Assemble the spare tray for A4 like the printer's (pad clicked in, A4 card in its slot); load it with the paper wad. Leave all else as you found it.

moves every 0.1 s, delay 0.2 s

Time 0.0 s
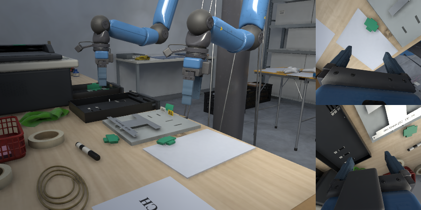C515 R442546500497600495528496404094e500495559 L526548435492600496537507593094e587500493

hold
R507500503500499500500
R518502508500497500472
R531504514500494501500
R543506519501492501500
R551508522501491500500
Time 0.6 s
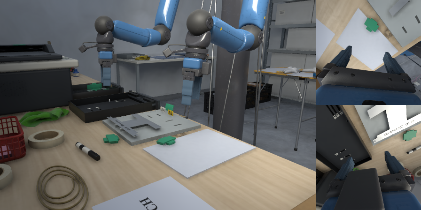C515 R447547502497600495531496405094e503497561 L525548435492600496537506593094e587500493

R554509523500491500500
R554511523500491500500
R553512523501491500500
R553513523501491500500
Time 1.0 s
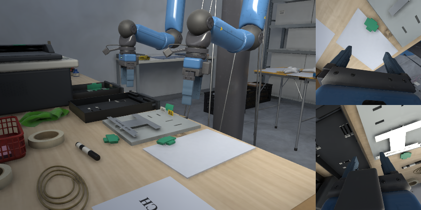C515 R469550512496600495544497410066e518501575 L526548435492600496537506593094e587500493

R553515523500491500500
R552518523500491500500
R551521522501491500500
R547525520501492500500
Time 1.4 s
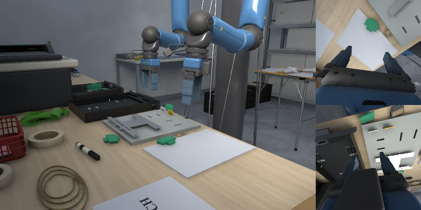C515 R492556523496600496556499417066e530501594 L526548435492600496537506593094e587500493

R540530518500493500500
R529529513500495500500
R516525506500497499500
R506516501
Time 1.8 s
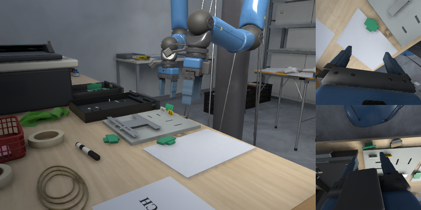C515 R511568531495600496565500424066e530497610 L526548435491600496537506593094e587500493

R502507500
R501501500500500500500
R500499500
hold
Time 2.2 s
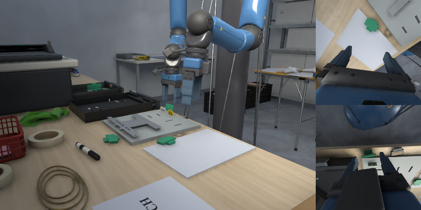C515 R514574532496600496567500425066e528497612 L526548435492600496537506593094e587500493

hold
hold
R500508500500500501500
R500515500499500501500
R500515500
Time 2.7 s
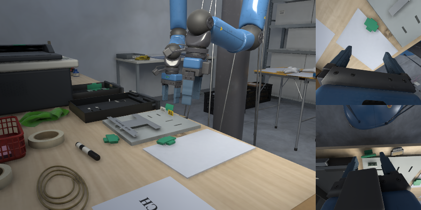C515 R514575532495600496567500425066e528497611 L526548435492600496537506593094e587500493

R500511500
R500506500
hold
hold
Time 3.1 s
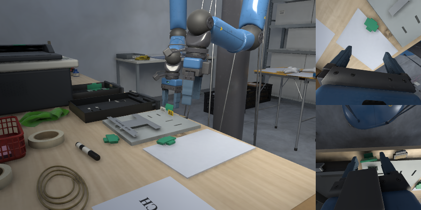C515 R514580532495600495567500425066e528497611 L526548435492600496537506593094e587500493

R500500500500500501471
hold
R500500500500500500500
R500500500
hold
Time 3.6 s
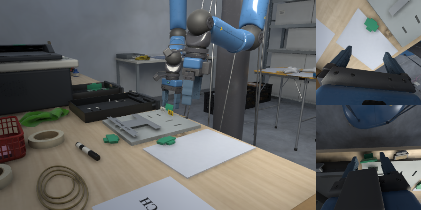C515 R514580532494600495567500425066e528497610 L526548435492600496537506593094e587500493

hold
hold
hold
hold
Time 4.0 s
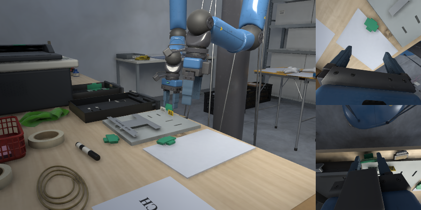C515 R514580532494600495567500425049e528497610 L526548435492600496537506593094e587500493

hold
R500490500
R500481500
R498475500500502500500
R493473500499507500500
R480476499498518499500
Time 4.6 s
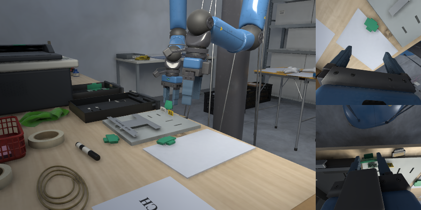C515 R514573532494600495566500425049e528497612 L526548435492600496537506593094e587500493

R467481497496530498500
R457485494494539498500
R450489494494545498500
R447492494494547497500
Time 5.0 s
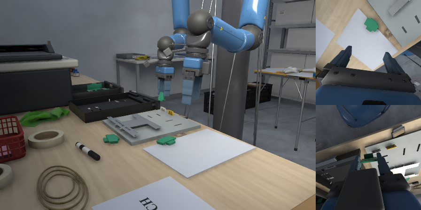C515 R501564531495599491530493405049e535497609 L526548435491600496537507593094e587500493

R447494494493547497500
R447495494493547497500
R447497495492547497500
R447498495492547497500
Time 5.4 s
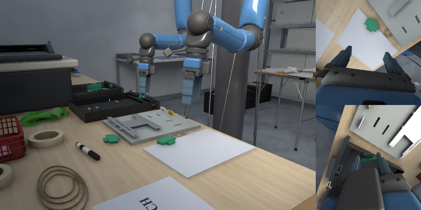C515 R481561528492599486468484406049e537499599 L526548435491600496537506593094e587500493

R447498495492547496500
R447499494491547496500
R448500494491546496500
R448501495491546496500
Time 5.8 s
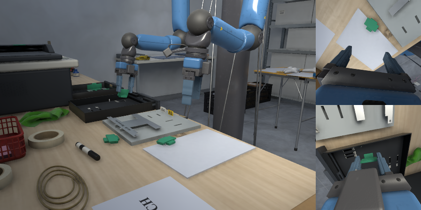C515 R454561526486597481410479461049e527502585 L526548435491600496537507593094e587500493

R447501495490546496500
R447502495489546496500
R448504496489545497500
R451506496489543497500
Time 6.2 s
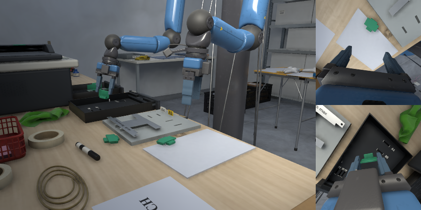C515 R434561523479595479404484522049e517501578 L526548435491600496537506593094e587500493

R455508496489539497500
R467510497491529498500
R480510499495518499500
R492506500498509500500
